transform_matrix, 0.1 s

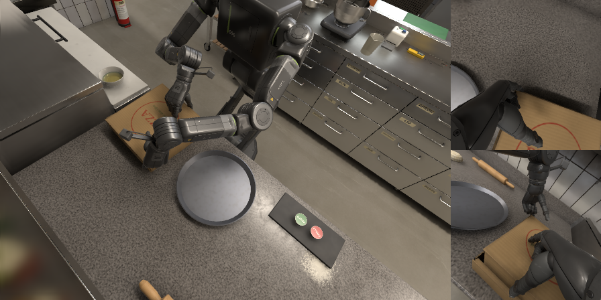R 431 64 84, 5 17 -98, 96 27 9, 72, tips 15 -12 123, 15 107 123, 6 43 74, -10 41 66, -22 39 60. L 630 112 86, -17 -76 -63, -56 -45 69, 73, tips 15 12 123, 16 -108 123, 6 -44 74, -10 -41 66, -21 -39 60. Base. Camera 756 532 765, -43 -30 -85, -71 69 12
right matrix: -0.280 0.959 0.046 0.431 0.948 0.269 0.173 0.064 0.154 0.092 -0.984 0.084; gripper: 0.072; thumb: 0.015 -0.012 0.123; index: 0.015 0.107 0.123; middle: 0.006 0.043 0.074; ring: -0.010 0.041 0.066; little: -0.022 0.039 0.060
left matrix: 0.812 -0.559 -0.167 0.630 -0.469 -0.454 -0.758 0.112 0.348 0.694 -0.631 0.086; gripper: 0.073; thumb: 0.015 0.012 0.123; index: 0.016 -0.108 0.123; middle: 0.006 -0.044 0.074; ring: -0.010 -0.041 0.066; little: -0.021 -0.039 0.060
base: 0.000 0.000 0.000

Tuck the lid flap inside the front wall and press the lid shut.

right matrix: -0.254 0.965 -0.069 0.437 0.956 0.261 0.135 0.064 0.148 -0.031 -0.988 0.072; gripper: 0.054; thumb: 0.014 0.005 0.126; index: 0.015 0.105 0.124; little: -0.021 0.039 0.060
left matrix: 0.819 -0.547 -0.175 0.627 -0.465 -0.452 -0.761 0.109 0.337 0.704 -0.625 0.086; gripper: 0.065; thumb: 0.015 0.013 0.123; index: 0.011 -0.091 0.126
